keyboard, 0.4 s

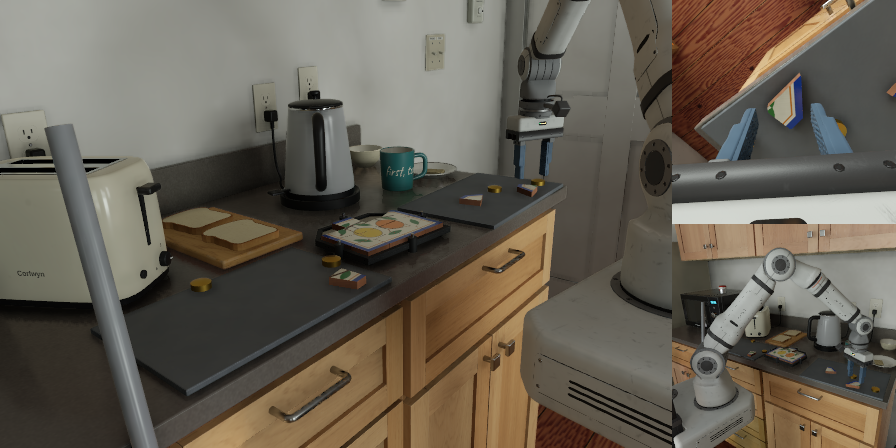R 412 295 1189, 0 100 0, -95 0 -32, 52. Base. Camera 351, -1 32 95, 100 4 0

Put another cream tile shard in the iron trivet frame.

> a1 f11 s1
